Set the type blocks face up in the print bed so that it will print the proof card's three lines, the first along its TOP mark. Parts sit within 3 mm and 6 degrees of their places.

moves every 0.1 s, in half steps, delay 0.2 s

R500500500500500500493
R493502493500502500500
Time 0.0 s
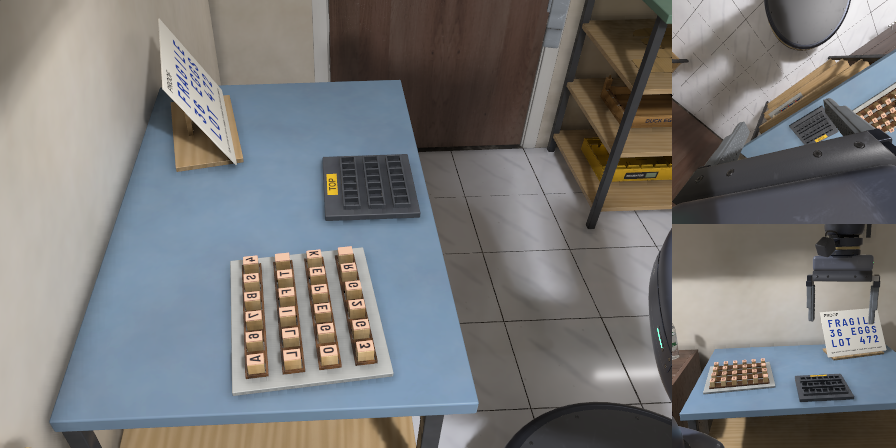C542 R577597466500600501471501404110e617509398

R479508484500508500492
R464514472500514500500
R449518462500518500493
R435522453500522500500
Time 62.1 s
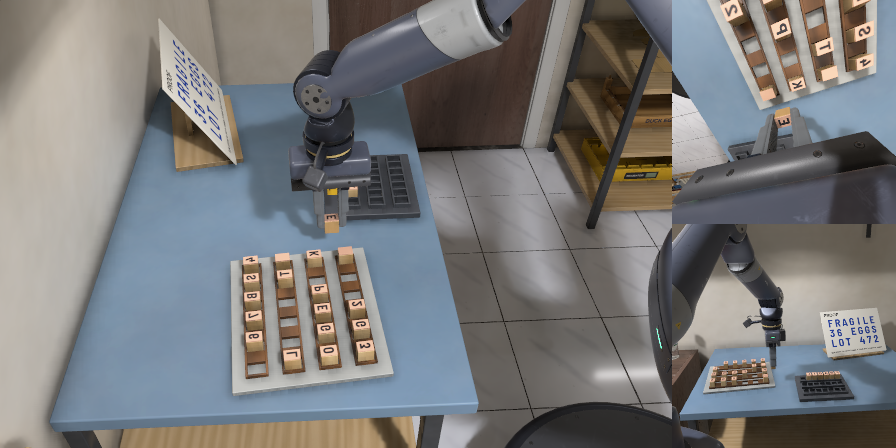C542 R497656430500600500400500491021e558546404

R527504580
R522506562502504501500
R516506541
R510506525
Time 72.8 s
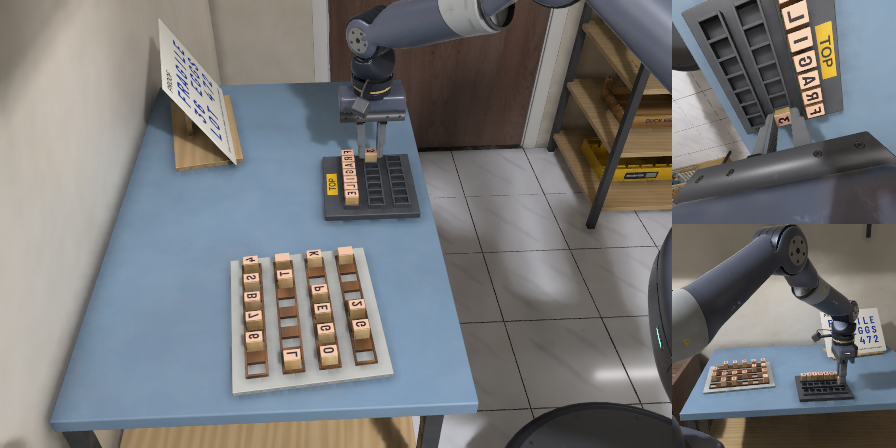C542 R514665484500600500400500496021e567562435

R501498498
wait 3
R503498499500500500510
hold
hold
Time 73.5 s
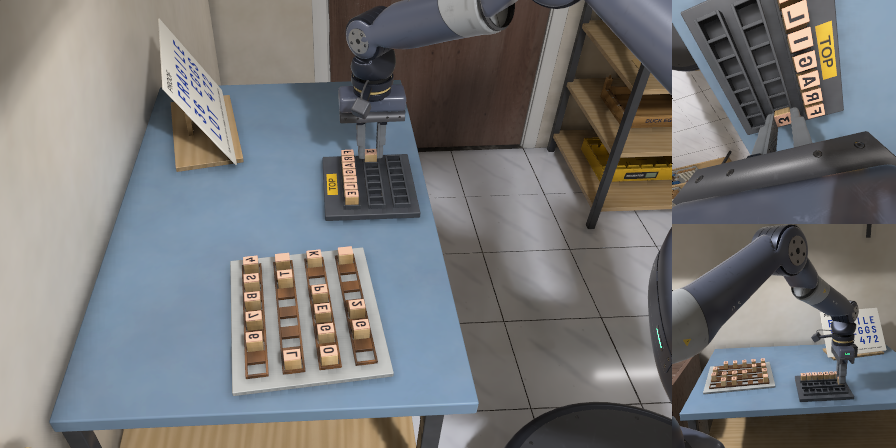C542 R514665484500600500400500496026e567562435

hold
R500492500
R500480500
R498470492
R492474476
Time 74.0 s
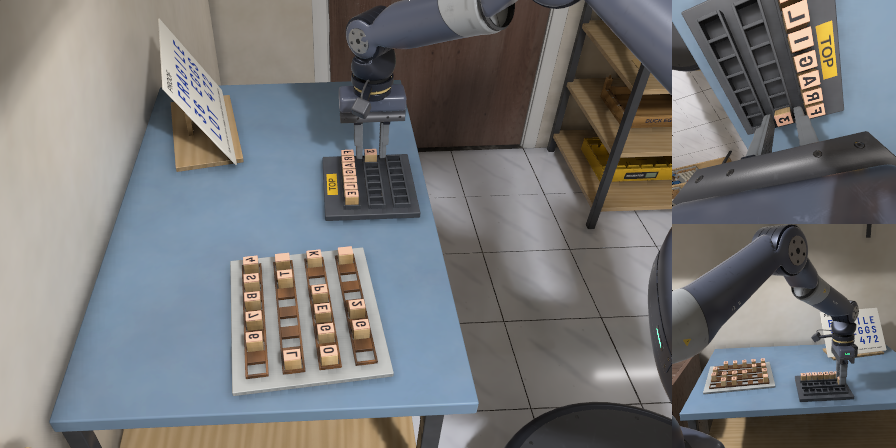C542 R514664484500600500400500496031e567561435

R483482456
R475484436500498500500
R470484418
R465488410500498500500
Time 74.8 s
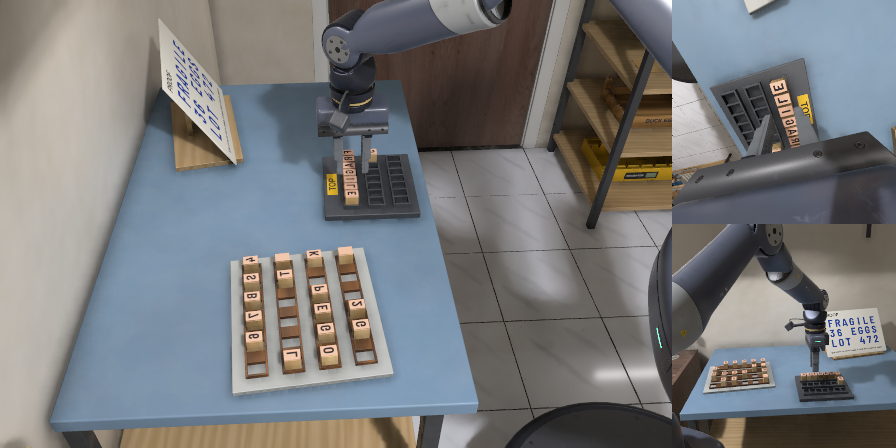C542 R504657460500600501400500494031e562552422

R463498407
R463498407497498501500
R462498408
R464500409500498500500
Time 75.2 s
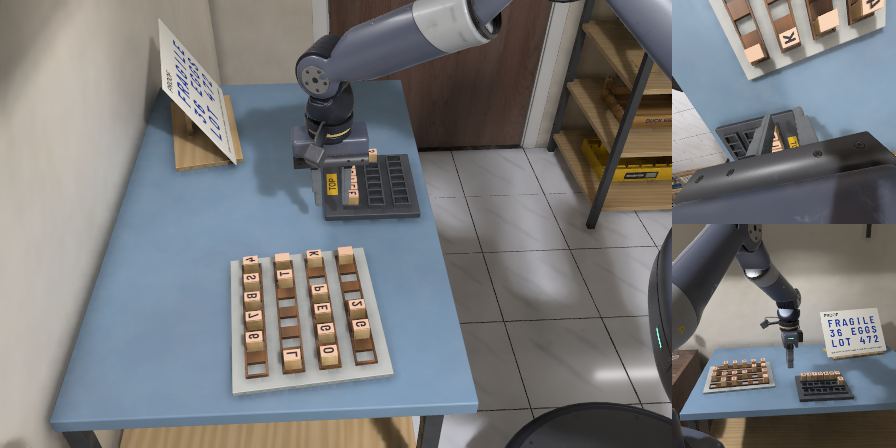C542 R495657440500600501400500493031e558550411

R463500407500496500500
R465498408
R463498407500498500500
R462498408500498500500
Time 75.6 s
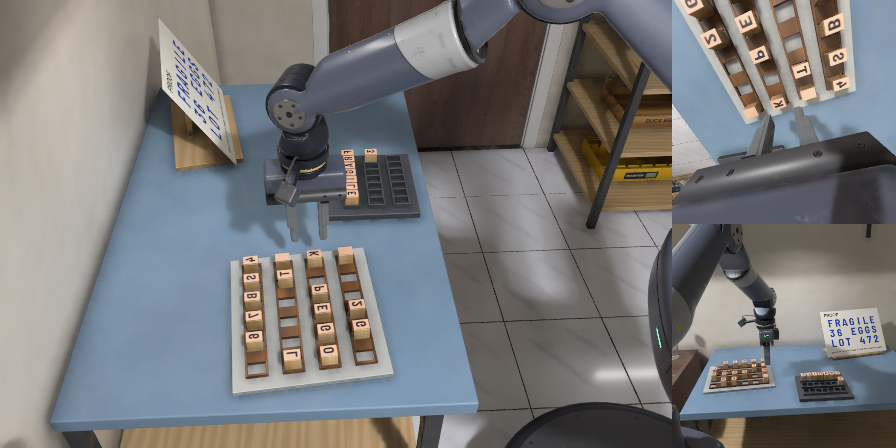C542 R485657417500600500400500490031e552552397

R462500408
R464504409499498502500
R464506412499496502500
R472510427
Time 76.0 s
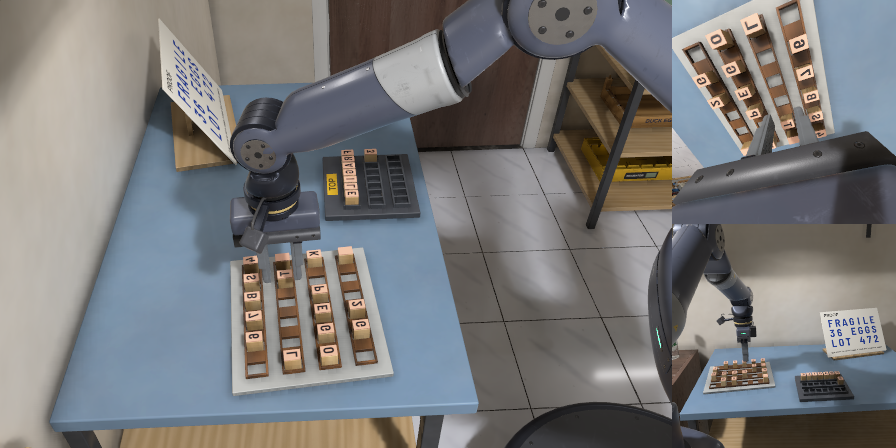C542 R478657399501600500401501489031e549555389

R478514445
R487514465
R493512481
hold
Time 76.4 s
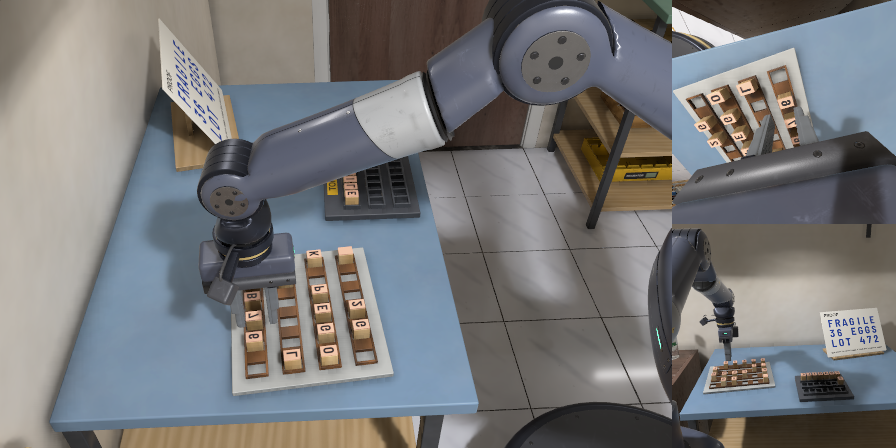C542 R471660383500600500401500488031e545561380

R501500498500498500500
hold
hold
hold
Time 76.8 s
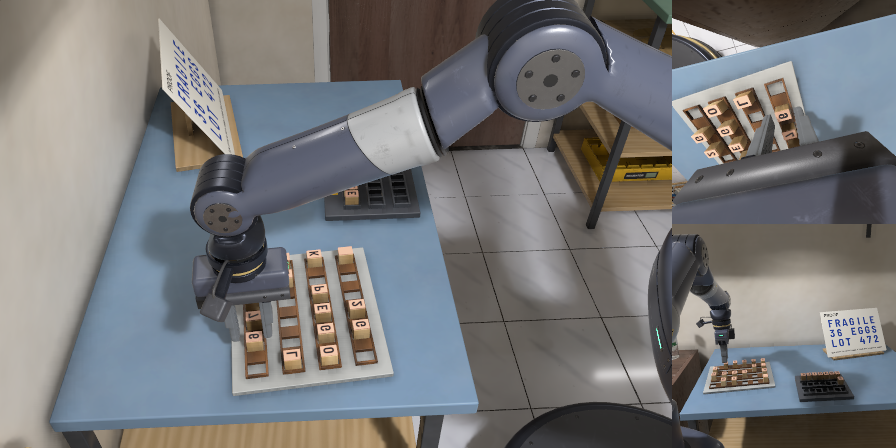C542 R470662380500600500401500487031e544564379

hold
R503498502
R504498505
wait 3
R502510501
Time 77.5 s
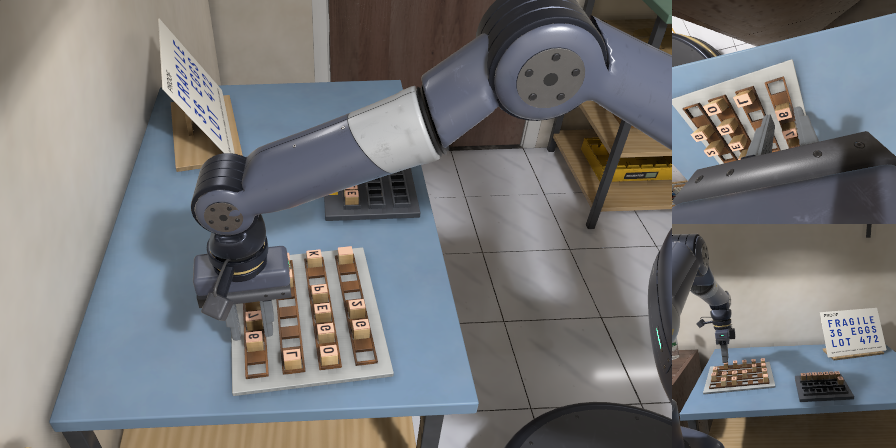C542 R470662380500600500401500487031e544563379

R503520502
R503522502
R503516502500500500484
R503510499
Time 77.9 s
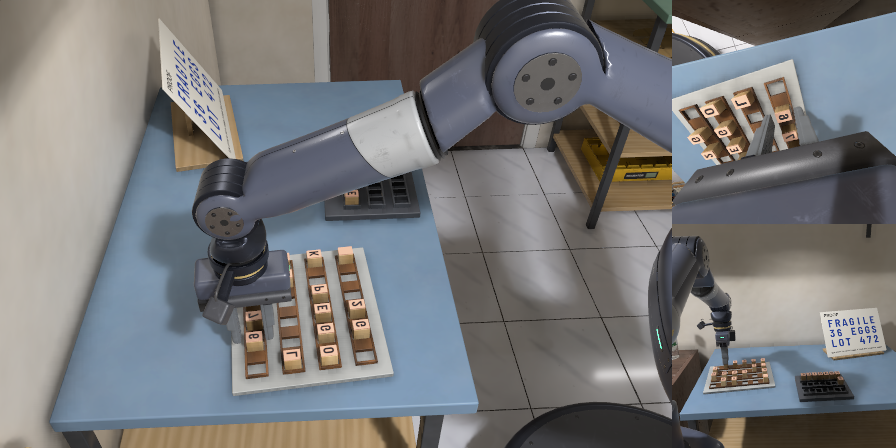C542 R470665381500600500401500487031e544565379

hold
hold
hold
hold
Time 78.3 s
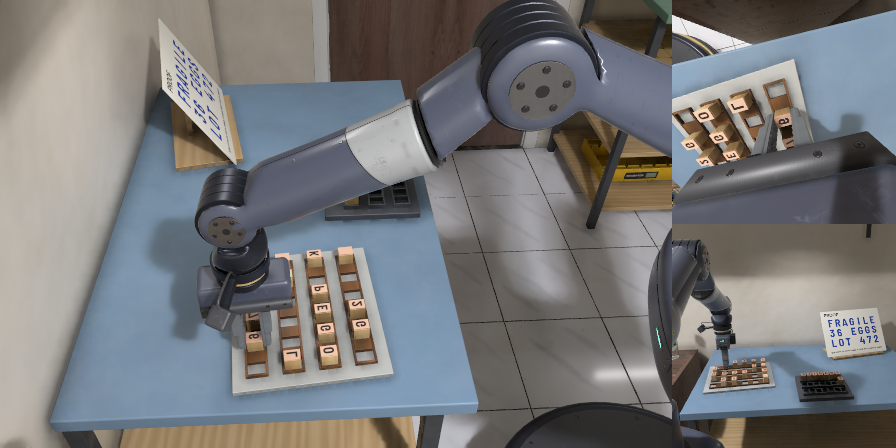C542 R470667380501600500401501487021e543566379

R502498501499500502490
hold
hold
R502488501
R502474501
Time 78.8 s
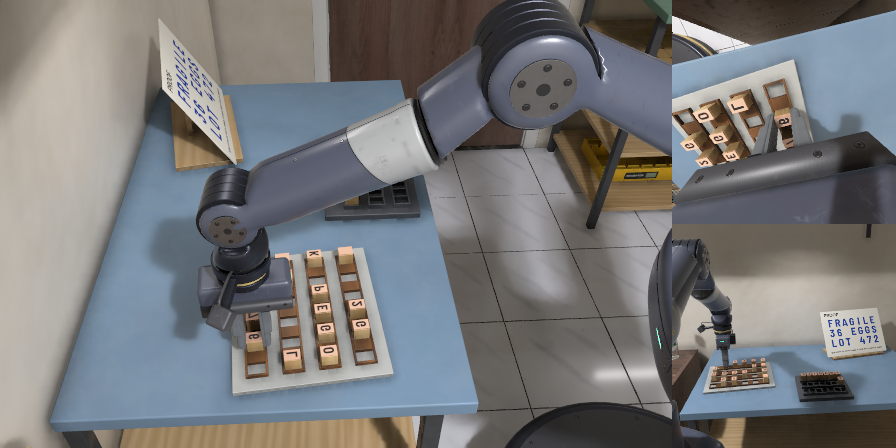C542 R470667380500600500401500487021e543566379

R502464501
R504460505
R511468519
R520478539500502500500
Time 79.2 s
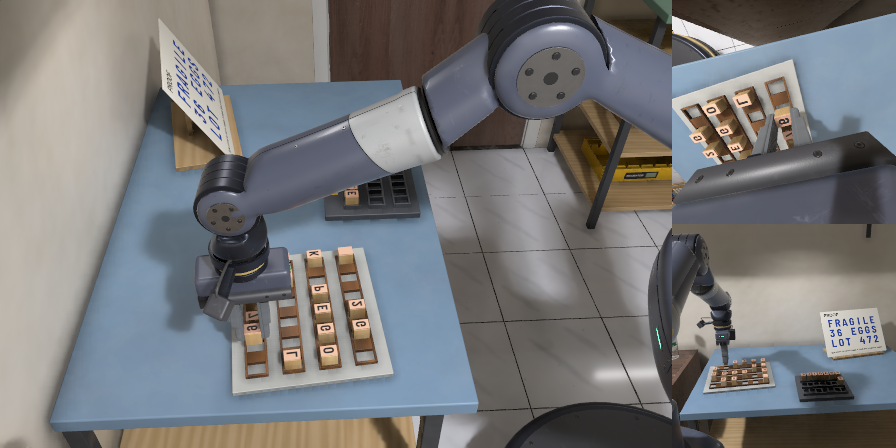C542 R470660381500600500401500487021e545562379

R529484562
R537484582500502500500
R543488592500502500500
R545492596501504498500
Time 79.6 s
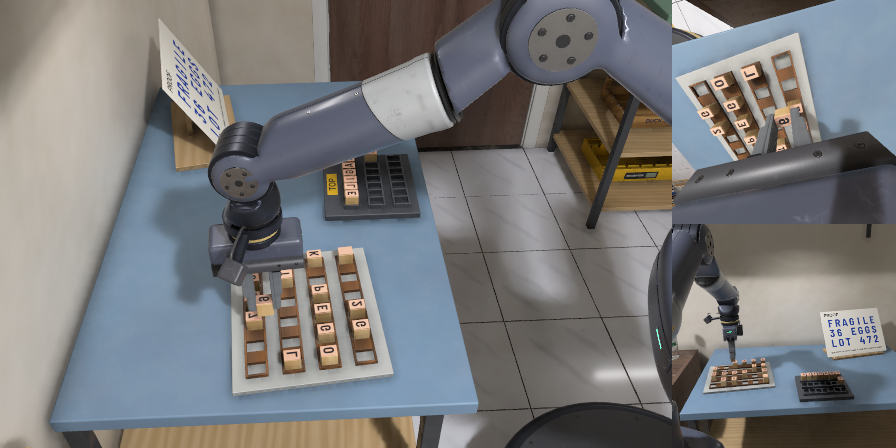C542 R476656393500600500401500488021e548555386

R545496599
R545498596500502500500
R544496598500502500500
R545498599500502500500
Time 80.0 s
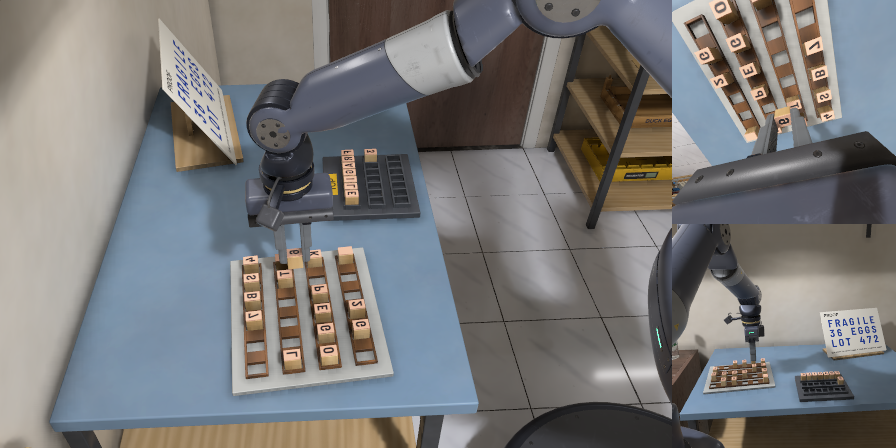C542 R485656414500600500401500490021e553550397

R545498599500502500500
R546498597500504500500
R546498597
R545500596502502501500
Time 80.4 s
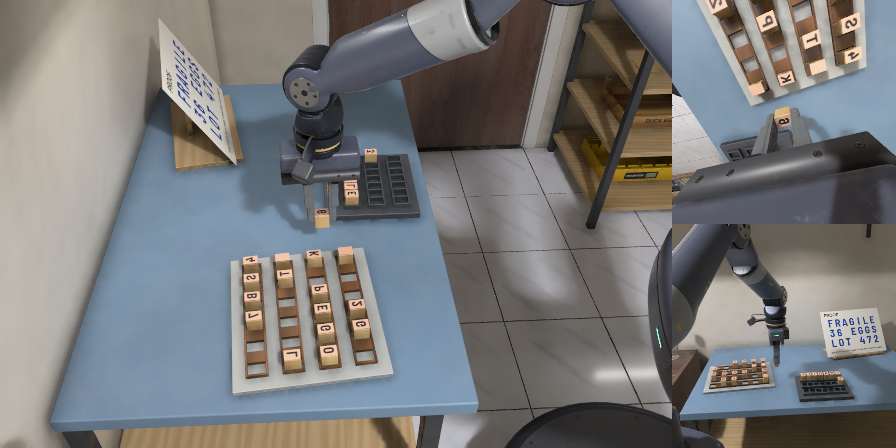C542 R495655436500600499400500492021e558548409

R542500597502502501500
R544500598501504498500
R545500596
R544502593500502500500
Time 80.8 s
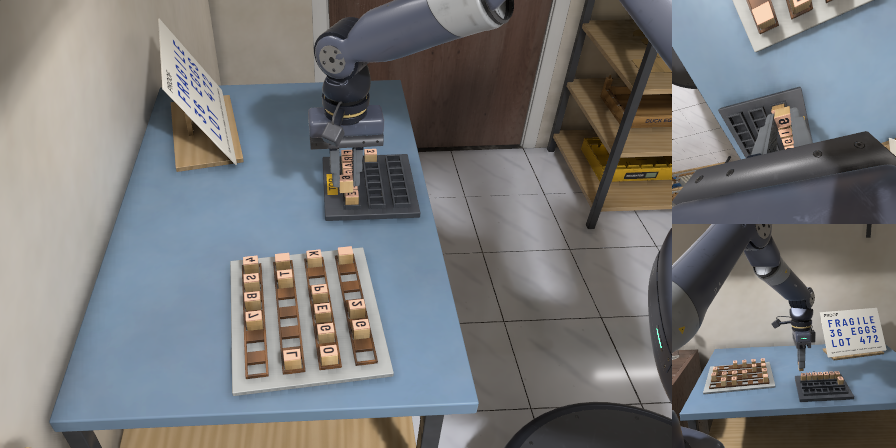C542 R504656457500600500400500494021e563550420

R539504583
R531506566502502501500
R520506542
R512506525
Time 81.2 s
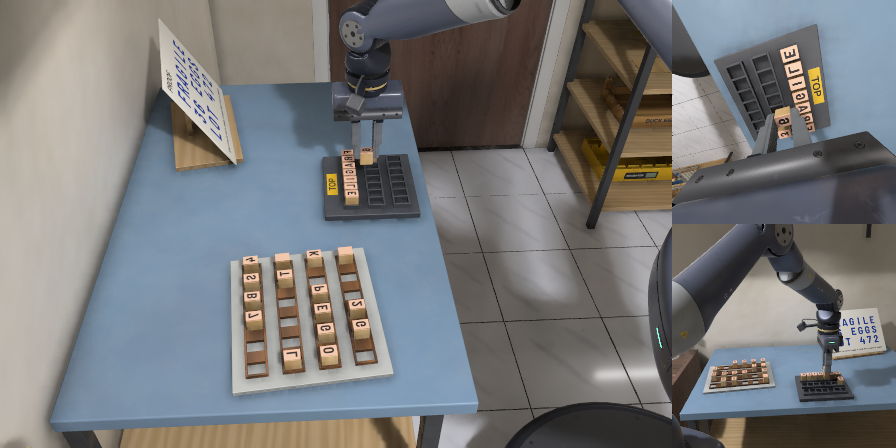C542 R512657476500600500400500495021e567553430

R507502512
hold
hold
hold
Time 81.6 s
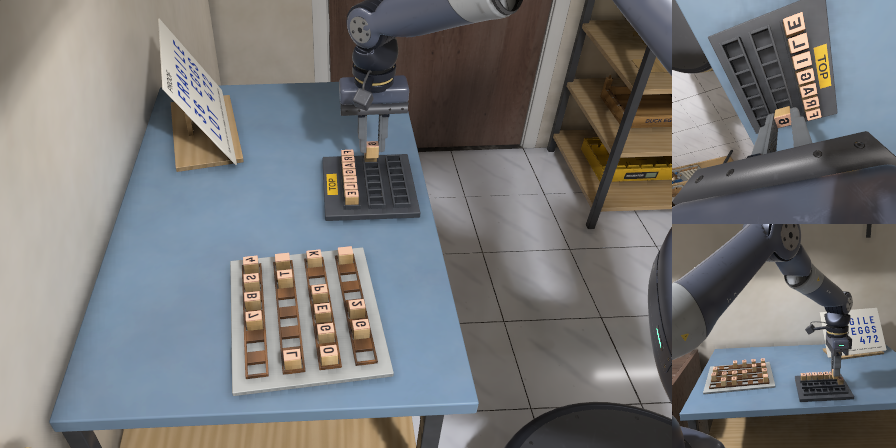C542 R514658479500600500400500496021e568555431

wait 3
R502498497
hold
hold
R501498498
hold
R501500498
R502510501
R502518501500502500500
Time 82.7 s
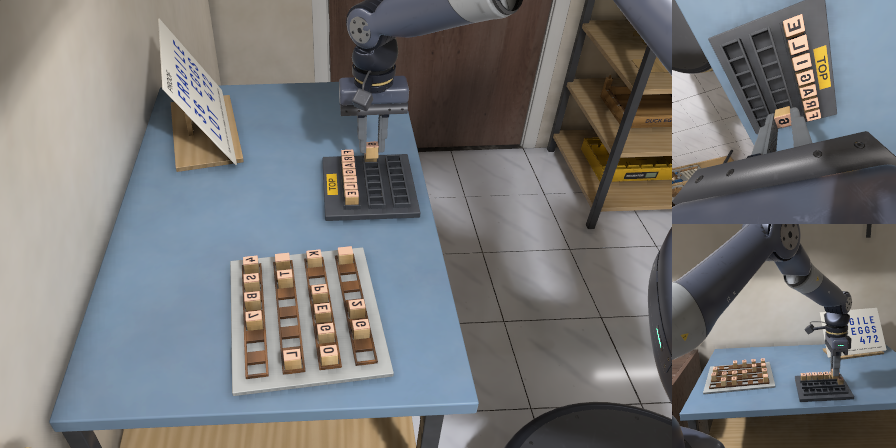C542 R514658479500600500400500496021e568555431

R502520501
R501518498
R501514498
R503512499
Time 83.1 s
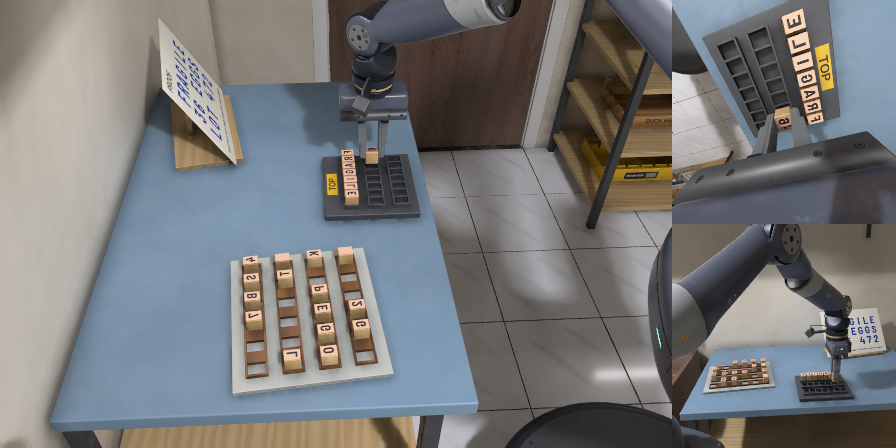C542 R514662479500600500400500497021e567557432

R503512499
R501512498
hold
hold
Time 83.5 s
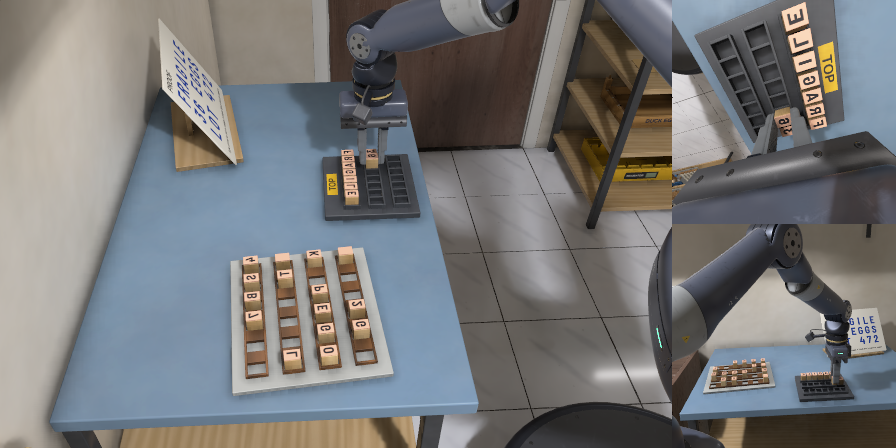C542 R514665479500600500400500497021e566559433

R503500499500500500511
hold
hold
hold
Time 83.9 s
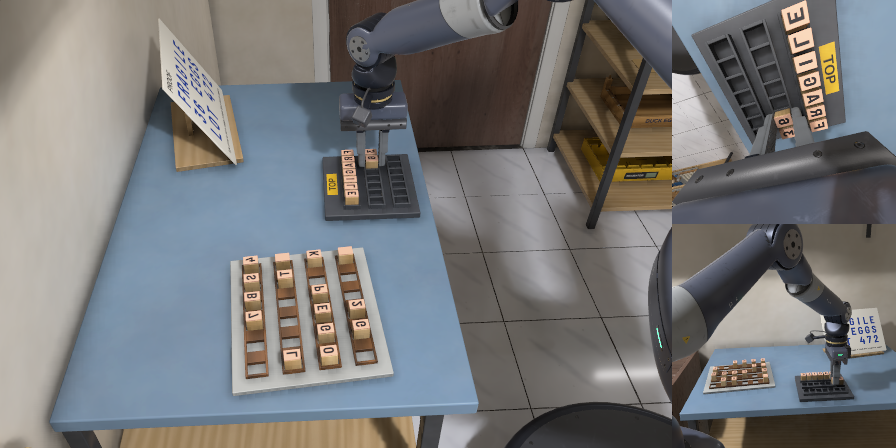C542 R514665479500600500400500497032e566559433

R500494500
R500480500
R501468496
R497470479500498500500
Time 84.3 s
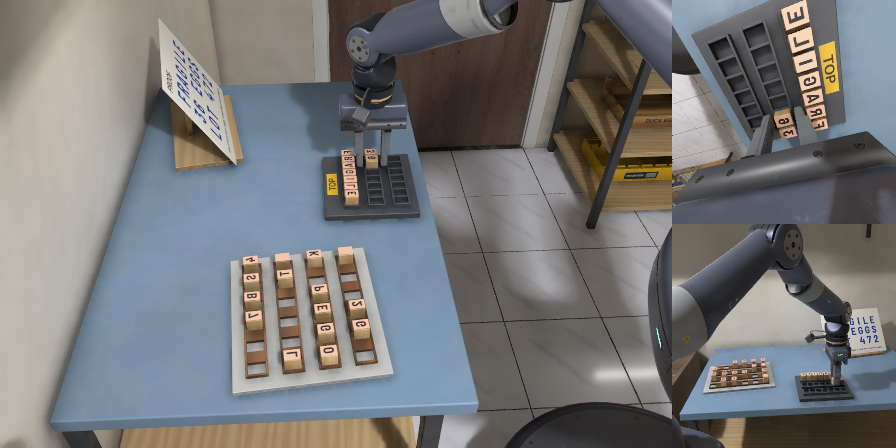C542 R514664479500600500400500497032e566558432

R491478458
R488482435500498500500
R485482416500496500500
R481486404500494500500
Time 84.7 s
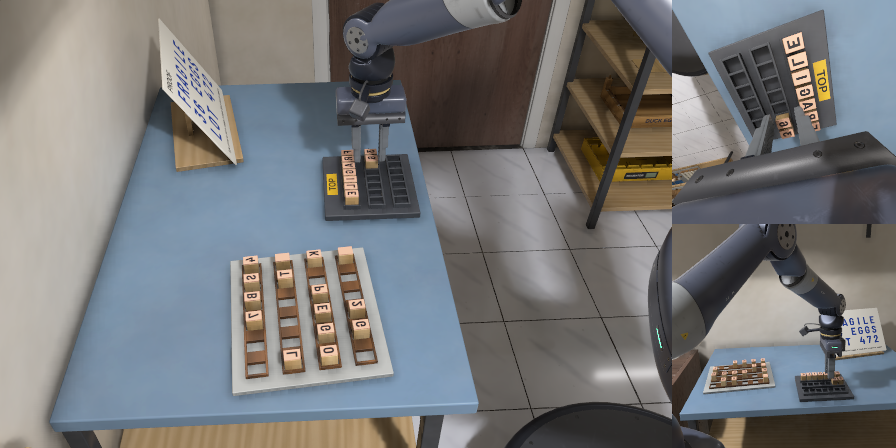C542 R512659471500600500400500495032e566552427

R480492399
R480496396500496500500
R480498396500494500500
R478502398497494501500
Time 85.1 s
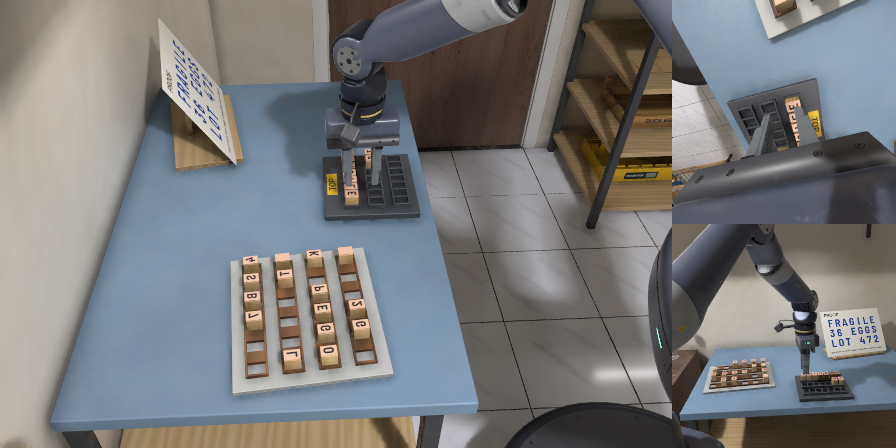C542 R508657452500600501400500492032e564547419

R479506400497496501500
R482510414500496500500
R487512432
R493514455
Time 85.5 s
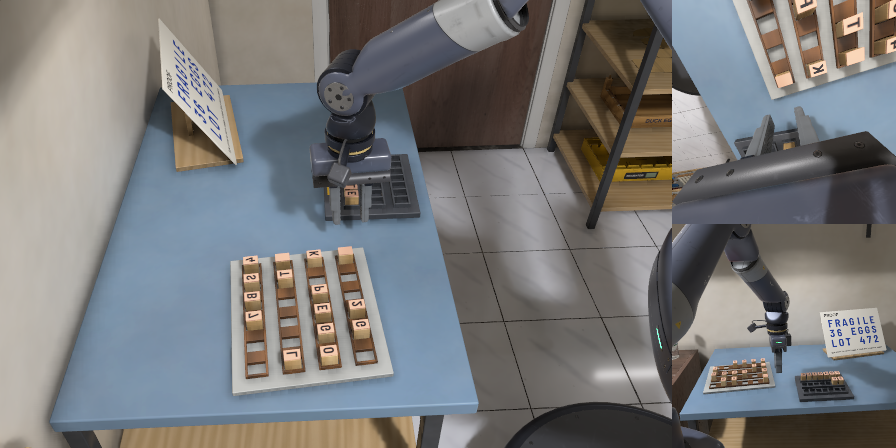C542 R502659428500600501401500488032e560543405

R497512472
R499508487
R501502498499498502500
R502498501
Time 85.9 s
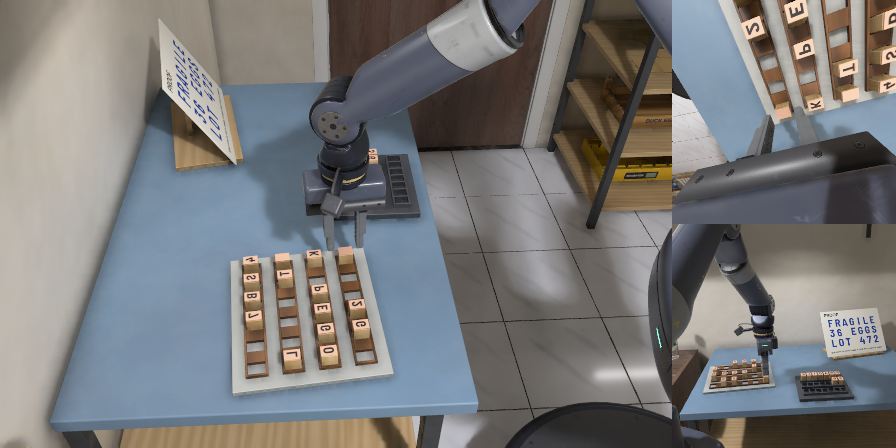C542 R501661420500600501401500488032e558544401

hold
hold
R504510501
R504522501
R504522501
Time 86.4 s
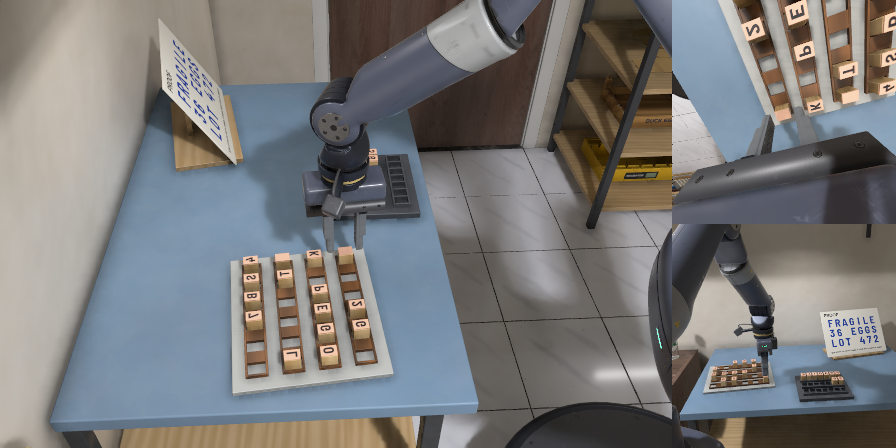C542 R501662421500600500401500487032e558545402

R502516501500500500483
R502510501
hold
hold
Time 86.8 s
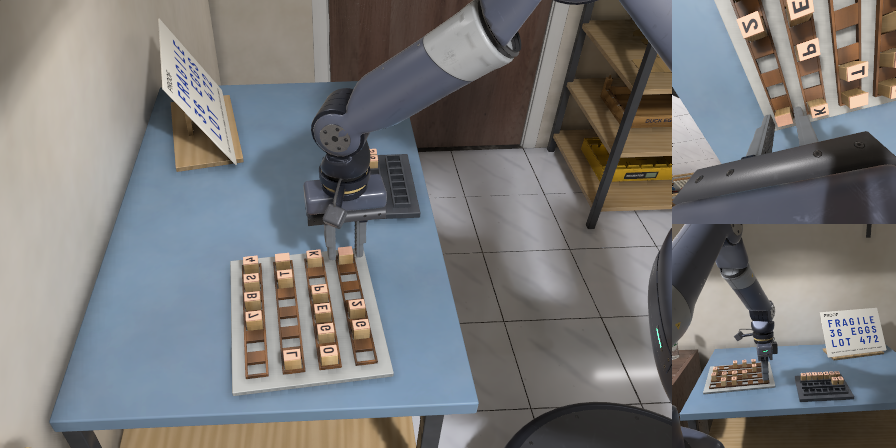C542 R501666421500600500401500487022e556547402

R503488499
R503476499
R502464501500500500490
R502462504
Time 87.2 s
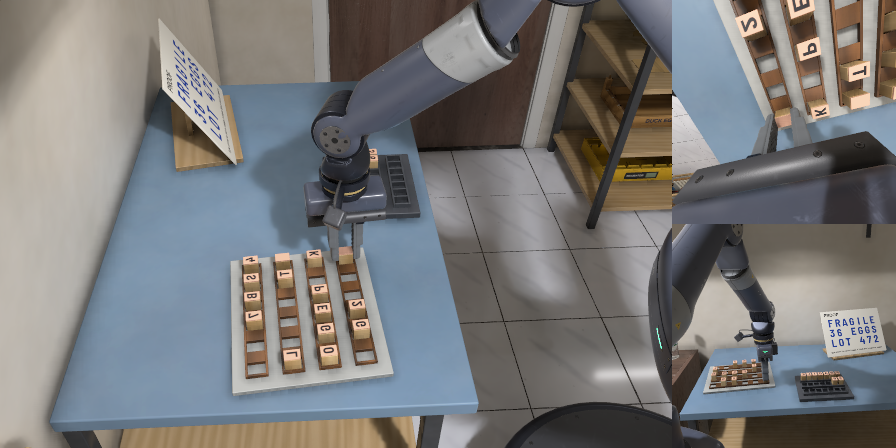C542 R501665421500600500401500487021e557546402

R507468519
R512478536500502500500
R517484559500504500500
R518484574500504500500
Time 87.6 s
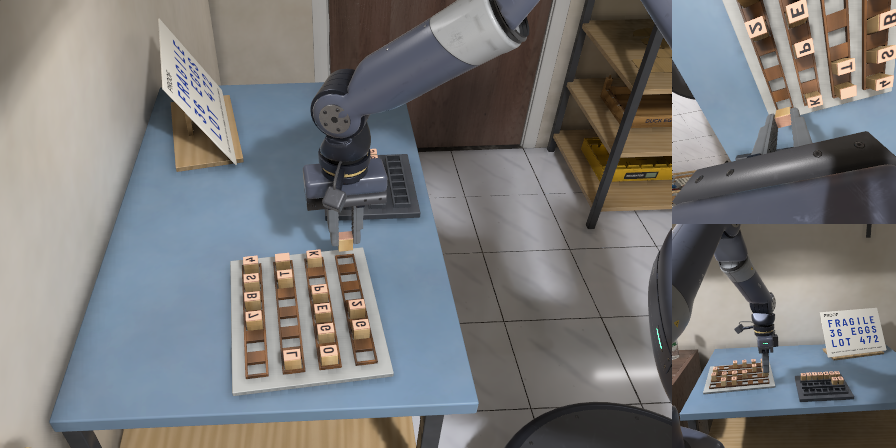C542 R502658423500600500401500487021e560542403

R521488585500504500500
R525492590500504500500
R525496593500504500500
R525500593500506500500
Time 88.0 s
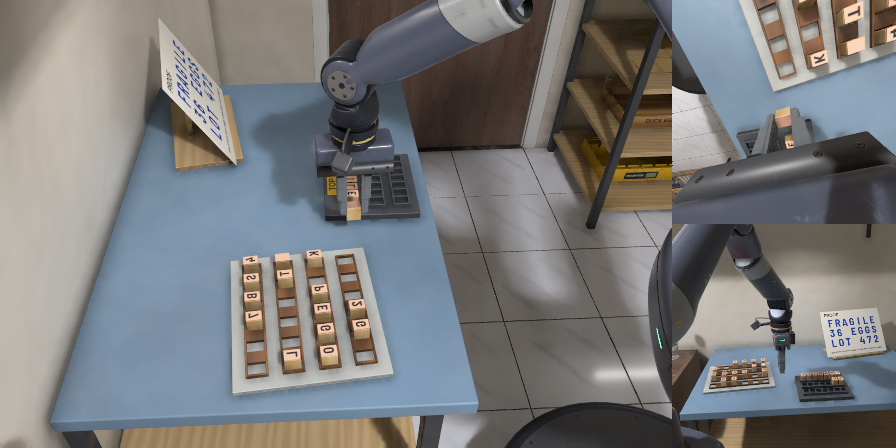C542 R506655440500600500400500490021e564543412

R523502594502506501500
R523502589502504501500
R521504578
R517506561500504500500
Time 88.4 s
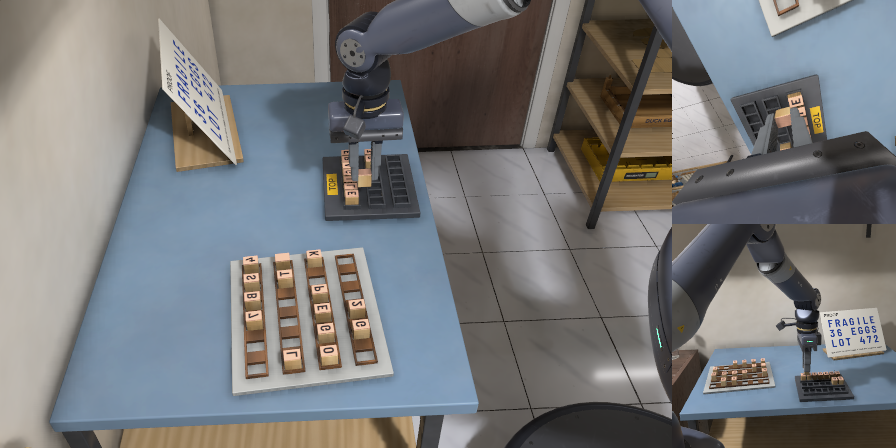C542 R510655458500600500400500494021e566546421

R512506541
R508506524
R505504510
hold
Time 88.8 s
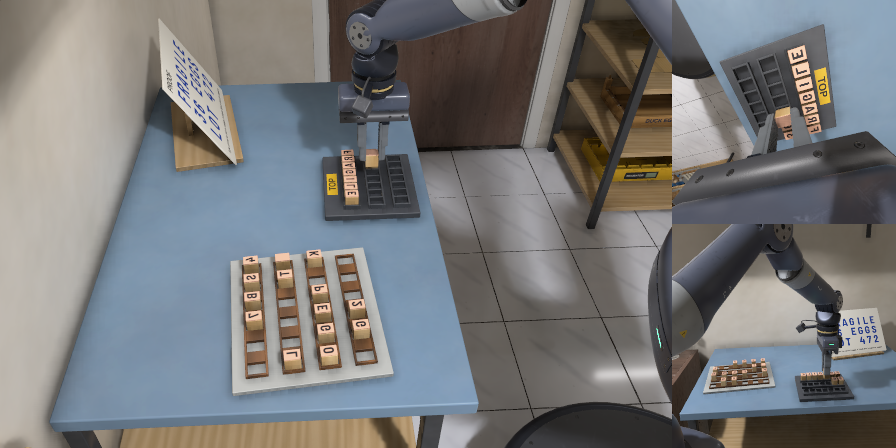C542 R514657472500600499400500496021e568551428

hold
hold
hold
R501506498
R503516499
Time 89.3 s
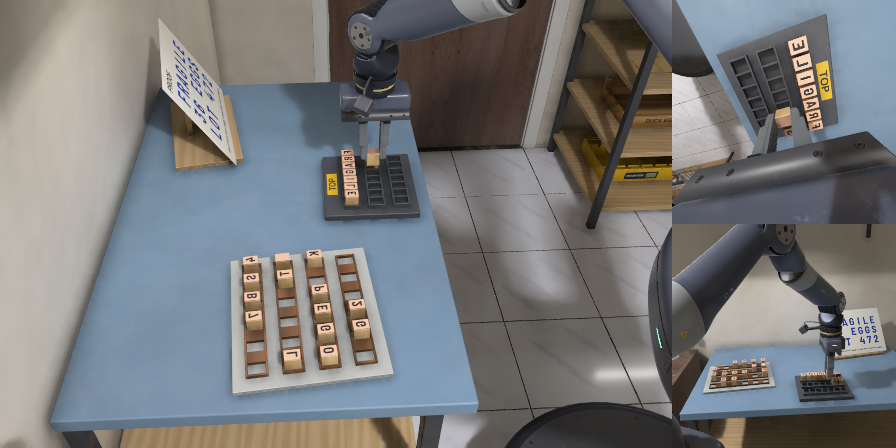C542 R514658474500600500400500496021e568552429

R503520499500502500500
R503518499
R501516498
R501512498
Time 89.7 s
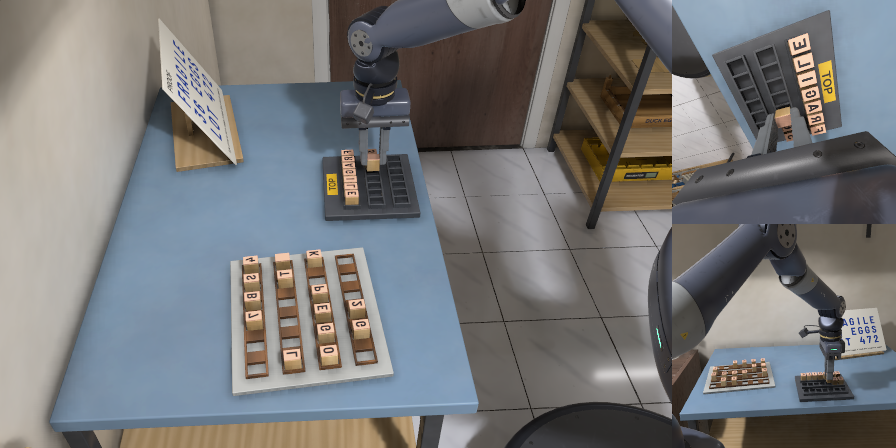C542 R514662474500600500400500497021e567554430

R501510498
R503510499
hold
hold
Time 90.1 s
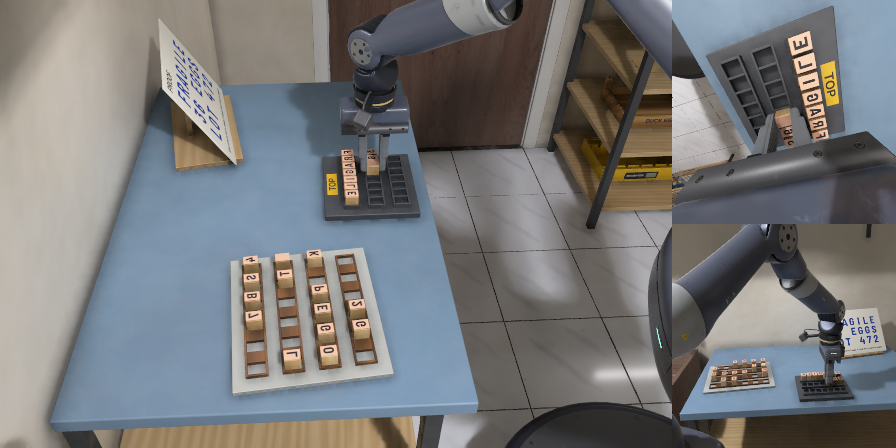C542 R514665473500600500400500497021e566556430

R501500498500500500511
hold
hold
R502498501
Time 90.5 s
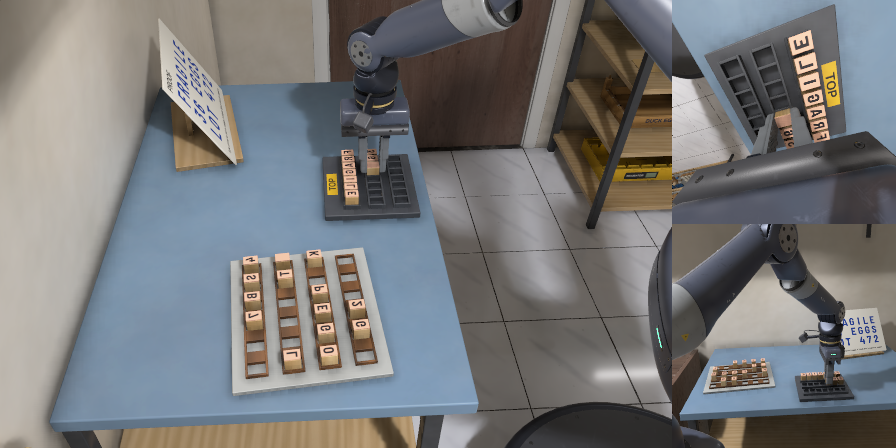C542 R514665473500600500400500497026e566556430

R502494501
R503480499
R501468496
R497470479
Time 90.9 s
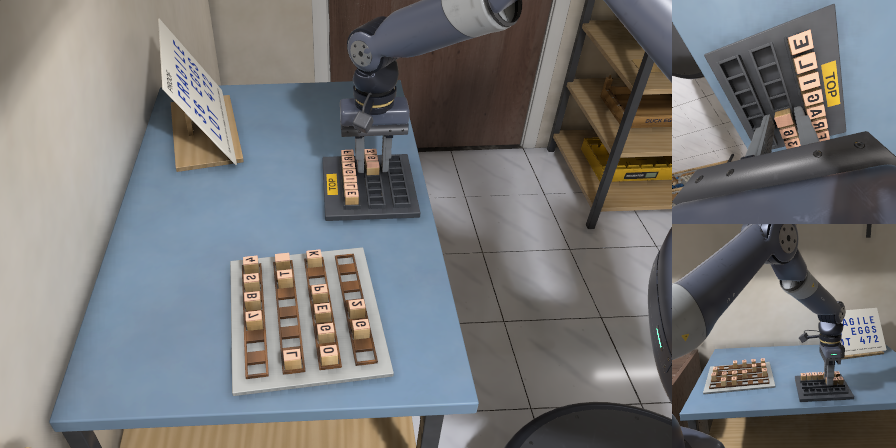C542 R514663474500600500400500497032e567555430

R491480458500498500500
R483484434
R478484416500496500500
R477488404
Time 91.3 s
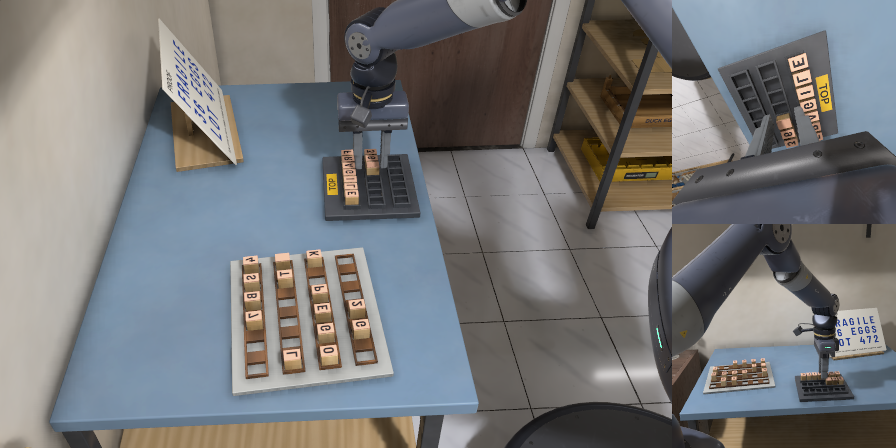C542 R512659465500600500400500496032e566550425

R476492398500496500500
R476496398
R474498397500496500500
R474498397500496500500
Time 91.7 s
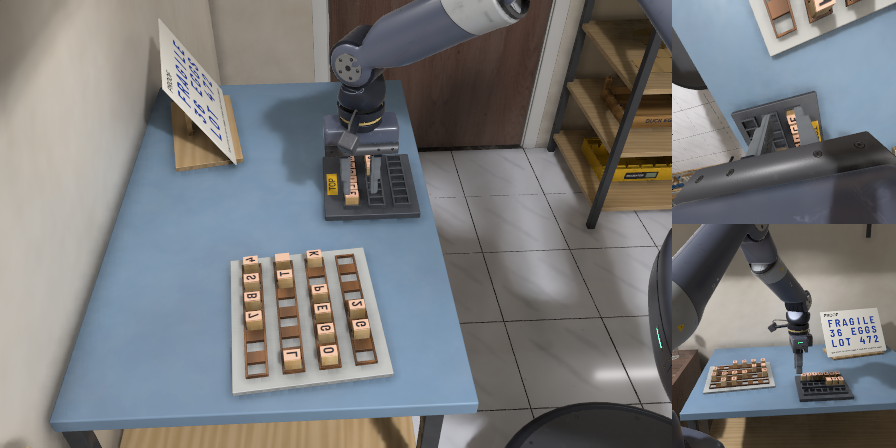C542 R506657443500600500400500493032e563544413

R476498398
R476498398500496500500
R476500398
R474502397499496502500
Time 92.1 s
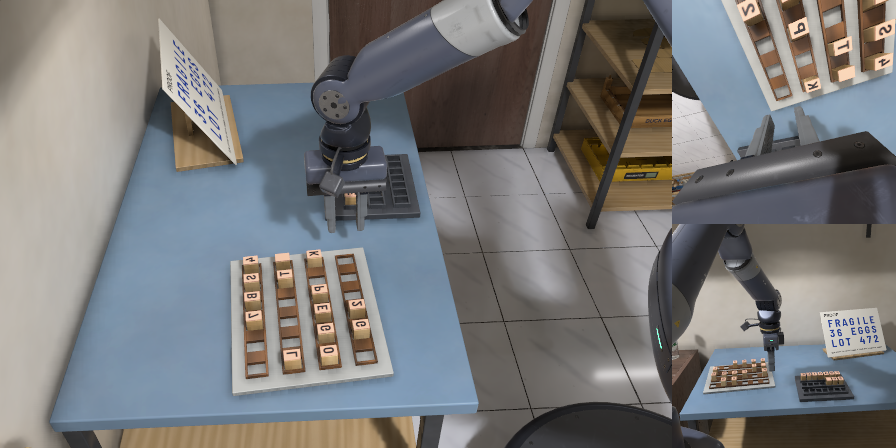C542 R501657424500600501400500491032e560543404

R476504401
R479508415500498500500
R484512432500498500500
R490516453
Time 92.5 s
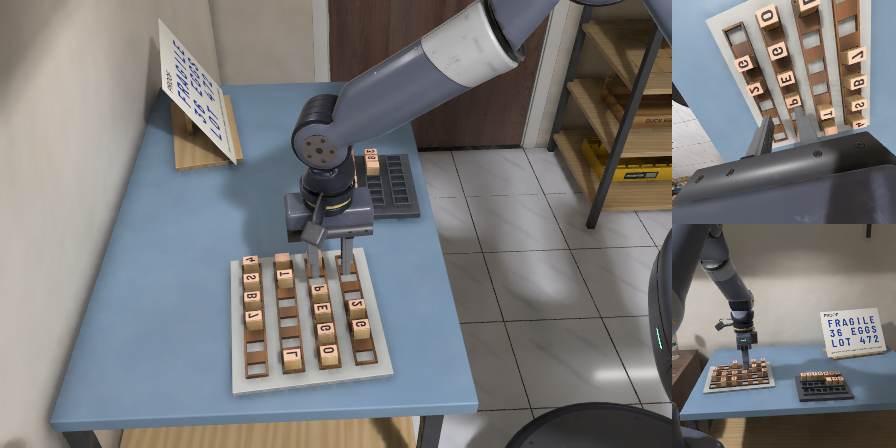C542 R494658400500600501401500488032e556543389

R496514473497498501500
R498506489
R501500498
hold
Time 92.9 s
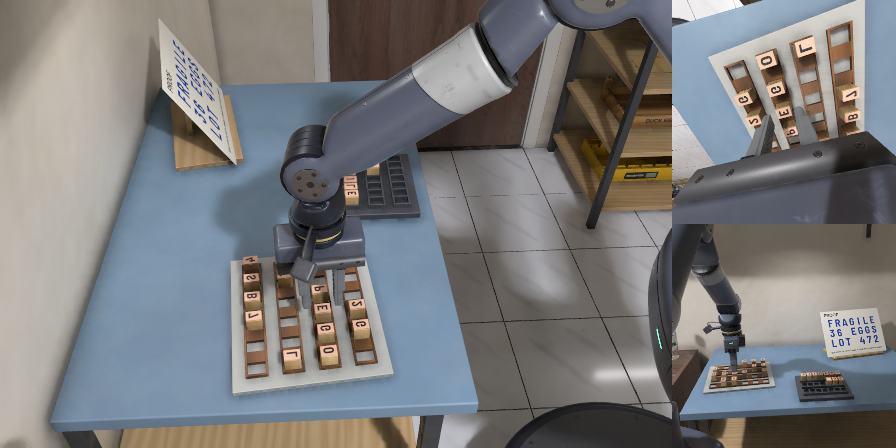C542 R492661392500600500401500487032e554546386

hold
R502498501
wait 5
R503498502
hold
hold
hold
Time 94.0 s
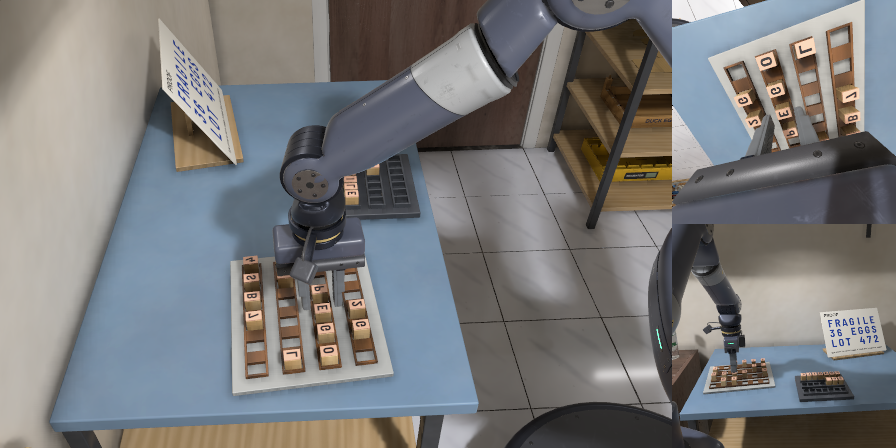C542 R492661393500600500401500487032e554546386

R502510501
R504522501
R504524501500498500500
R503516499502498501483
R502508501
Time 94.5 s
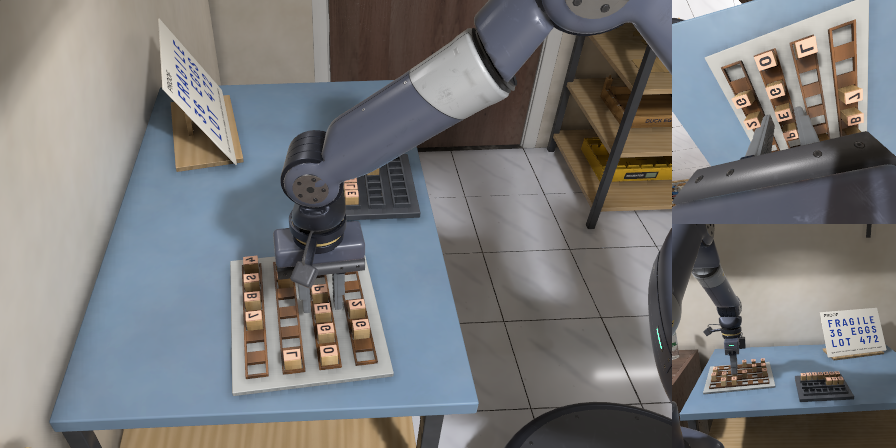C542 R493664393500600500401500487032e553547386

R502504501
hold
hold
R502488501
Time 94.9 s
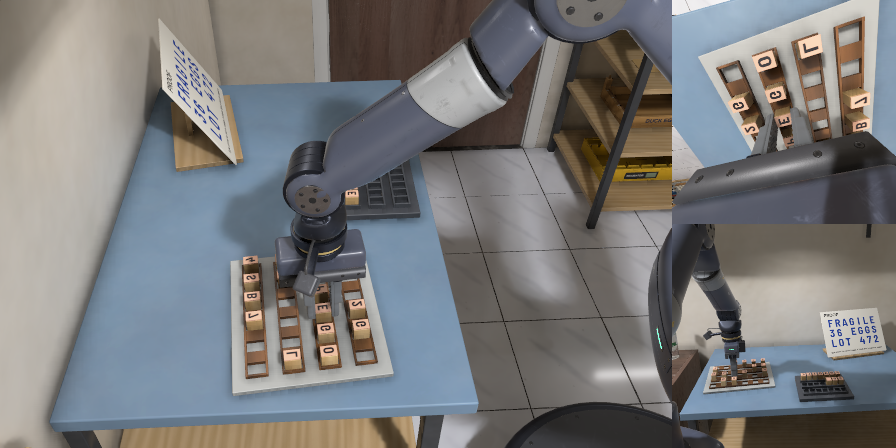C542 R493666393500600500401500486021e552548386

R502476501500500500490
R503466499
R502462504
R507466519498502499500
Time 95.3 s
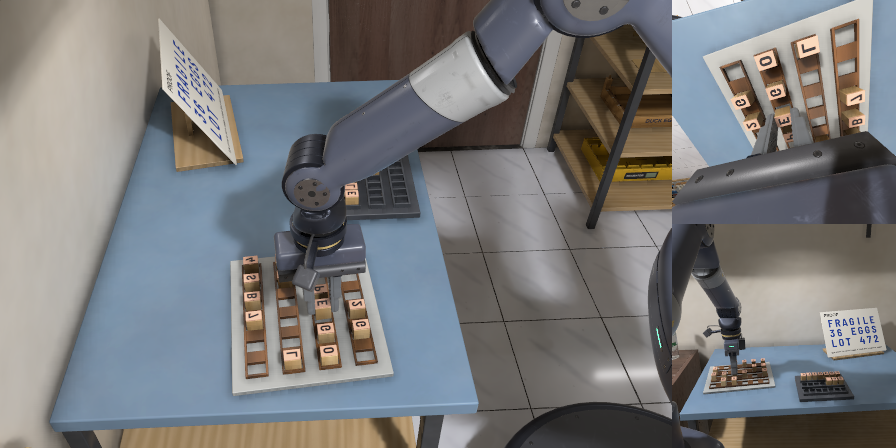C542 R493663393500600501401500486021e553547386

R513478539
R520482561500502500500
R525484579
R528488590500504500500
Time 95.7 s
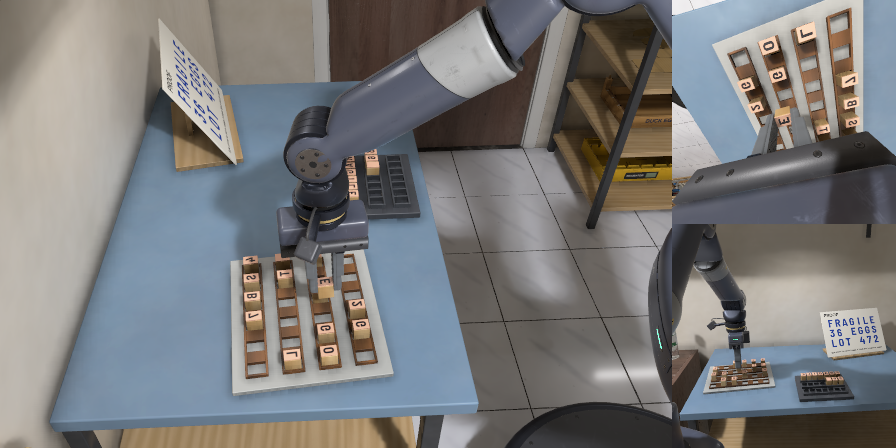C542 R495657401500600500401500487021e557542390

R529492595
R529496598500504500500
R529498598
R529498595502504501500
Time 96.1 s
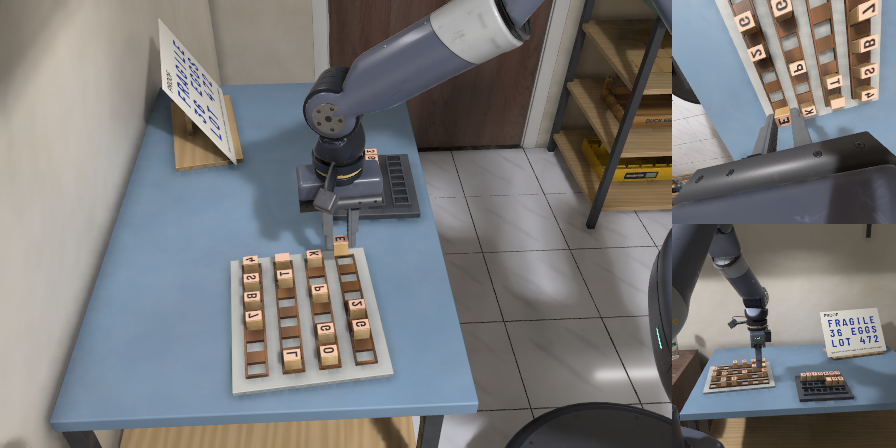C542 R500655418500600500401500489021e560541398

R529498595502504501500
R528498597500504500500
R528500597500504500500
R529500595
